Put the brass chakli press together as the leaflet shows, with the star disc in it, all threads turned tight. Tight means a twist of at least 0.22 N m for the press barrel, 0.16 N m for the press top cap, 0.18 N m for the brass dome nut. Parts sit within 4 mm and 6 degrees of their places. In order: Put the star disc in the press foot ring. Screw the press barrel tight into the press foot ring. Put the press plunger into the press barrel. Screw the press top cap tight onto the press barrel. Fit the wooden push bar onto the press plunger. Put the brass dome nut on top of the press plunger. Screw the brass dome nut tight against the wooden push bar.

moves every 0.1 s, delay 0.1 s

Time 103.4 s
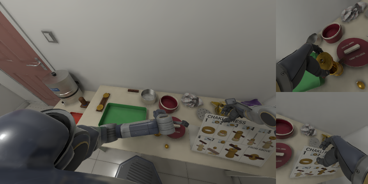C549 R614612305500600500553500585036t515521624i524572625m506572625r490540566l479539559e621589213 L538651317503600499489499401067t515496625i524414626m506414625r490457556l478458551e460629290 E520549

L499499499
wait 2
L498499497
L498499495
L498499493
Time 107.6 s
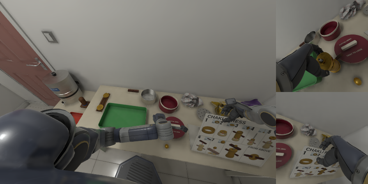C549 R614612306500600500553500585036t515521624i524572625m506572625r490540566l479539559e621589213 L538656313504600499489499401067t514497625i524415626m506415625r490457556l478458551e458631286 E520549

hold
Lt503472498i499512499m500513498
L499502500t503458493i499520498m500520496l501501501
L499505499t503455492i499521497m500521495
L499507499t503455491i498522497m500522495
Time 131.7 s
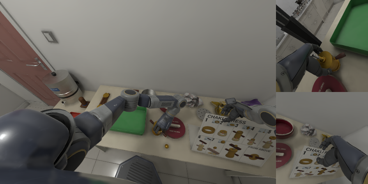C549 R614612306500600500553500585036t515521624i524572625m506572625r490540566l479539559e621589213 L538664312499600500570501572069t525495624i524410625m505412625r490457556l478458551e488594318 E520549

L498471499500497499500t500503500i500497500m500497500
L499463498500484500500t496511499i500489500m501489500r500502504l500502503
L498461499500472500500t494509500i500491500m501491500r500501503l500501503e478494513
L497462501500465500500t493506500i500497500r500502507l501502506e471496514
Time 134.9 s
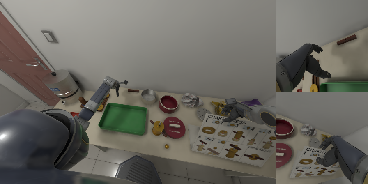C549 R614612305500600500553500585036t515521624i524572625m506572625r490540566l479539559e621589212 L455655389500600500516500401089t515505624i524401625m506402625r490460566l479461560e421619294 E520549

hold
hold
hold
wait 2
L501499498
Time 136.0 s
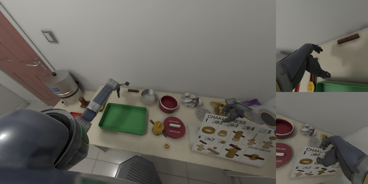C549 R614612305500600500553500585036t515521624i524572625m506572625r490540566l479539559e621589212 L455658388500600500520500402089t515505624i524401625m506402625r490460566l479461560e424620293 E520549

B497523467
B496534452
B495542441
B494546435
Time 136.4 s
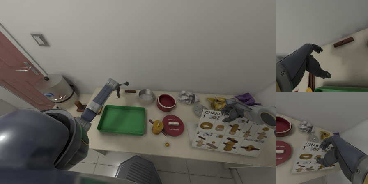C549 R613613306499600500553501584036t515521624i524572625m506572625r490540566l479539559e619589213 L454658389500600500520500402089t515505624i524401625m506402625r490460566l479461560e422620293 E520549

B495546435
B496543440
B496535450
B497525463
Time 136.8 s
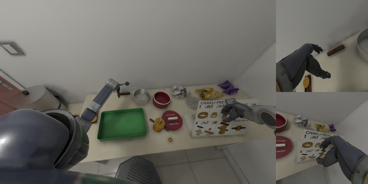C549 R615612306500600500553500585036t515521624i524572625m506572625r490540566l479539559e622589213 L456658389501600500520500402089t515505624i524401625m506402625r490460566l479461560e425620294 E520549

B498513480
hold
hold
hold
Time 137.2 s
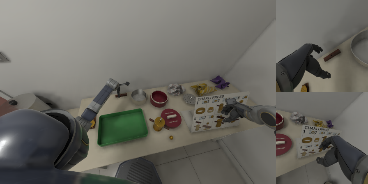C549 R615612305500600500553500585036t515521624i524572625m506572625r490540566l479539559e622590212 L456659388500600500520500402089t515505624i524401625m506402625r490460566l479461560e425620293 E520549

hold
L498500500
hold
hold
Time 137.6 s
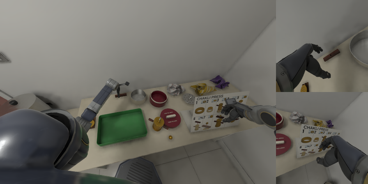C549 R614612305500600500553500585036t515521624i524572625m506572625r490540566l479539559e621589213 L455658388500600500520500402089t515505624i524401625m506402625r490460566l479461560e423620293 E520549

hold
hold
L500505504t500490500i500508500m500509500
L499511509t500487500i500512500m500513500
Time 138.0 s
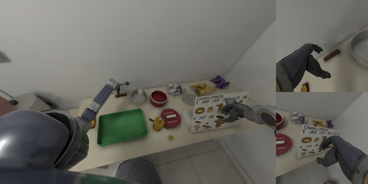C549 R614612305500600500553500585036t515521624i524572625m506572625r490540566l479539559e621589212 L455658389500600500520500402089t515505624i524401625m506402625r490460566l479461560e424620293 E520549

L499513512t500488500i500511500m500513500
L500512512t500488500i500511500m500512500
L500512511t500488500i500512500m500511500
L500512511t500496500i500501500m500501500
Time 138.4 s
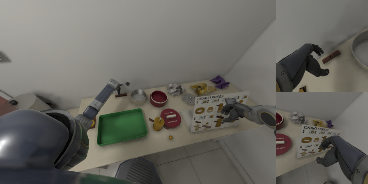C549 R614612305500600500553500585036t515521624i524572625m506572625r490540566l479539559e621589212 L456664393500600500520500402060t515491624i524415626m506417625r490460566l479461560e425619297 E520549

L500512511t501483498i499507499m500507499r500500498l500499498
L500513511t500497500i500504500m500503500r500500501l500499500
L500513510t500488498i500510499m500508499r500500499l500500499
L499513510t499505501i501501500m500500501r500500501l500500501
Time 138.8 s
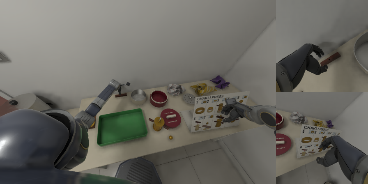C549 R614612305500600500553500585036t515521624i524572625m506572625r490540566l479539559e621589212 L456670399500600500520500402037t516477624i523424625m506425625r490460565l478461559e427617301 E520549

L499516508i500499500
L500518506
L500519503
L500519501
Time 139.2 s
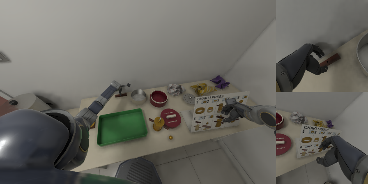C549 R614612305500600500553500585036t515521624i524572625m506572625r490540566l479539559e621589212 L456677403500600500520500402040t515481625i524426625m506425625r490460566l478461560e430616304 E520549

L499520500
L499519500m500498500
L499511499
L499503499e499497504
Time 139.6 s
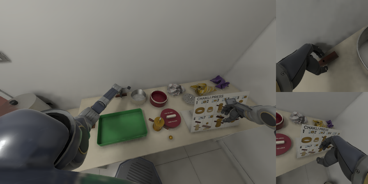C549 R614612305500600500553500585036t515521624i524572625m506572625r490540566l479539559e621589213 L456686403500600500520500402040t515481625i524425625m506426625r490460566l478461560e433616305 E520549

Lm500498500
Lm500498500
L499499500t500495500i500504500m500504500
Lt500494500m500505500
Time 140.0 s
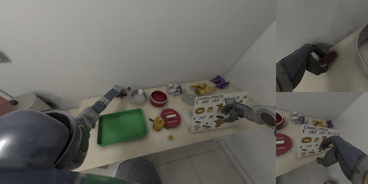C549 R614612305500600500553500585036t515521624i524572625m506572625r490540566l479539559e621589213 L456687403500600500520500402041t515481625i524425625m506425625r490460566l478461560e433616306 E520549

Lt500494500i500504500m500505500
Lt500495500i500504500m500505500
Lt500495500i500504500m500505500
Lt500495500i500504500m500505500
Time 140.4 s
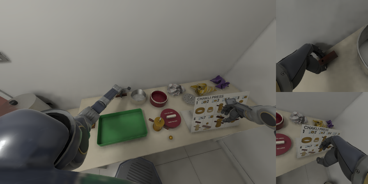C549 R614612305500600500553500585036t515521624i524572625m506572625r490540566l479539559e621589212 L456687403500600500520500402029t515475625i524430625m506431625r490460566l478461560e433616306 E520549

Lt500495500i500504500m500505500
Lt500500499i500504500m500501500
Lt500500499i500505500
Lt500493499i500501500m500503499
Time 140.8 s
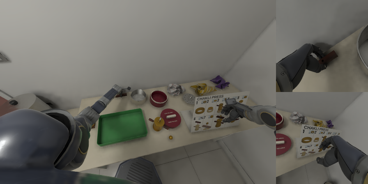C549 R614612305500600500553500585036t515521624i524572625m506572625r490540566l479539559e621589212 L456686403500600500520500402022t515472625i524435625m507435626r490460566l478461560e433616306 E520549

Lt501485497i499503499m500507498r500499498l501500498
Lt502480495i499505498m499509497r500500497
L500497499t502481494i499507497m499510496r500500497l501500497
L500485499i499509497r500500497
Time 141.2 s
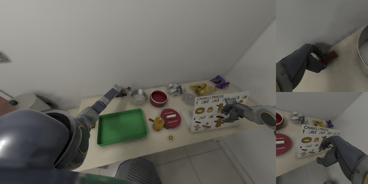C549 R614612305500600500553500585036t515521624i524572625m506572625r490540566l479539559e621589212 L456686403500600500520500402019t515470625i523435625m507436626r490460564l479461558e433616306 E520549

L499470499500501500500m500511496r500500497l501500498
L501457497500503500500r500500497l500500498
L505450494500504500500r500500497l500500498
L513450487500505500500e488496498
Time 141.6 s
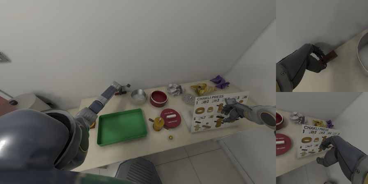C549 R614612305500600500553500585036t515521624i524572625m506572625r490540566l479539559e621589212 L456675403500600500518500402019t515469624i524435625m507436626r490460561l479460555e429615304 E520549

L521456480500506500500i499508498r500499497l500499498
L529466473499508500500
L535477467499509500500
L538484464500508500500r499499499l500499498
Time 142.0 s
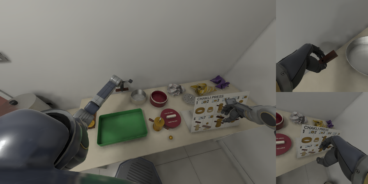C549 R614612305500600500553500585036t515521624i524572625m506572625r490540566l479539559e621589212 L465656395500600501509501400019t516469624i524435625m507436626r491459558l479460553e426616302 E520549

L540489463500508500500e505508492
L540490463499509500500e505505495
L539490463499509500500r500499499e507505497
L539491463499509500500e509505498
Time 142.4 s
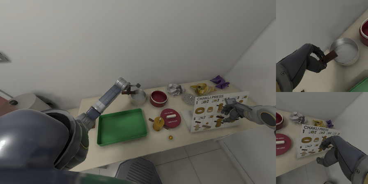C549 R614612305500600500553500585036t515521624i524572625m506572625r490540566l479539559e621589212 L482650380500600501496501400019t516469624i524435625m507436626r490458557l478459551e427619297 E520549

L539491463500508500500e510505500
L539490463500508499500e511503503
L539490463499509499500
L539490464499509500500
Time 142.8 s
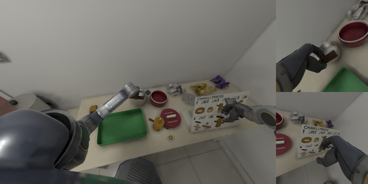C549 R614612305500600500553500585036t515521624i524572625m506572625r490540566l479539559e621589213 L499646363500600501484501401019t516469624i524435625m507436626r490458556l478459551e432621297 E520549

L539490464500508500500
L538490463500508500500e518497512
L538490463500509500500e520495514
L538489464500509500500e524494515
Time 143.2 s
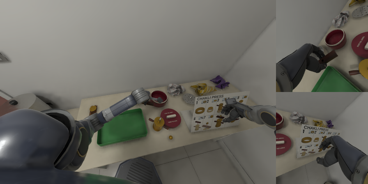C549 R614612305500600500553500585036t515521624i524572625m506572625r490540566l479539559e621589213 L516642347500600501471501404019t516469624i524435625m507436626r490458556l478459551e439621301 E520549

L538490464500508499500e527494515
L538491464499508499500e529493514
L536494465499508500500e530493510
L525505475500506500500e518498502
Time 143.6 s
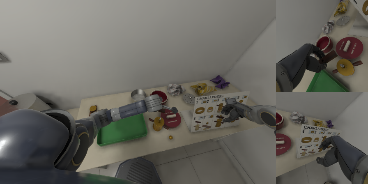C549 R614612305500600500553500585036t515521624i524572625m506572625r490540566l479539559e621589213 L534637332500600500459500409019t516469624i524435625m507436626r490458556l478459551e451619307 E520549

L513516487500504499500
L503513495500502499500
L499504498
hold
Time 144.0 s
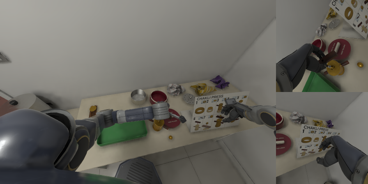C549 R614612305500600500553500585036t515521624i524572625m506572625r490540566l479539559e621589213 L541642325500600500453500412019t516469624i524435625m507436626r490458556l478459551e455619306 E520549

hold
hold
hold
L498499500
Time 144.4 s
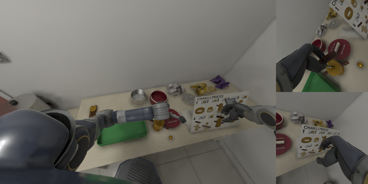C549 R614612305500600500553500585036t515521624i524572625m506572625r490540566l479539559e621589213 L542642324501600500453501412019t516469624i524435625m507436626r490458556l478459551e455620306 E520549

L497499500t500483495m499511495r500499500
hold
hold
hold
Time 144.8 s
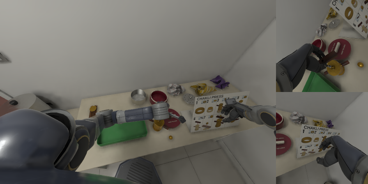C549 R614612305500600500553500585036t515521624i524572625m506572625r490540566l479539559e621589213 L541642325501600500453501412019t515470625i524436625m507436625r490457556l478459551e455620306 E520549

L496501496500501500500
L494503493500503500500
L493503491500503500500
L494503491500503500500
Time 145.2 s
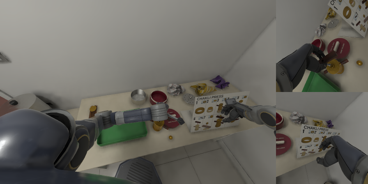C549 R614612305500600500553500585036t515521624i524572625m506572625r490540566l479539559e621589213 L540643323500600500451500413019t515470625i524436625m507436625r490457556l478459551e453620305 E520549

L496504494
L498504498
L499506500
L499507500
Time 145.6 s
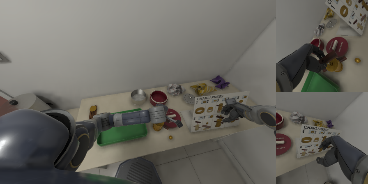C549 R614612306500600500553500585036t515521624i524572625m506572625r490540566l479539559e621590213 L539645321500600500449500414019t515470625i524436625m507436625r490457556l478459551e451622303 E520549

L499505499
L499501499500500499500
hold
L498499499
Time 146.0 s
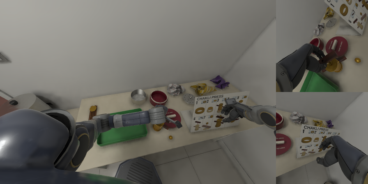C549 R614612305500600500553500585036t515521624i524572625m506572625r490540566l479539559e621589213 L539647321501600500449501414019t515470625i524436625m507436625r490457556l478459551e451623301 E520549

L498500499
L499504499
L499509500
L498511500
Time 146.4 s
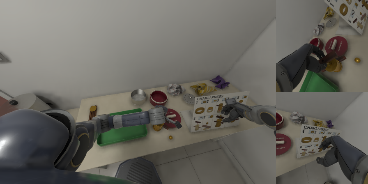C549 R614612305500600500553500585036t515521624i524572625m506572625r490540566l479539559e621589213 L539648321501600500449501414019t515470625i524436625m507436625r490457556l478459551e450623301 E520549

L498510499e497501499
L499506499e499499501
hold
hold
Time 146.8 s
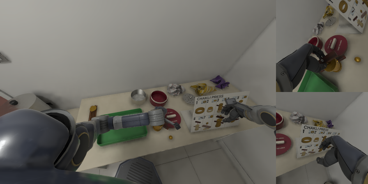C549 R614612306500600500553500585036t515521624i524572625m506572625r490540566l479539559e621590213 L539651321501600500449501414019t515470625i524436625m507437625r490457556l478459551e449624300 E520549

hold
Rt500496500i500504500m500504500 Lt500491498i500504499m500505498
L499500499t501500500i500500501m500501500
Lt500501500i500498500m500498500
Lt500502500i500497500m500497500
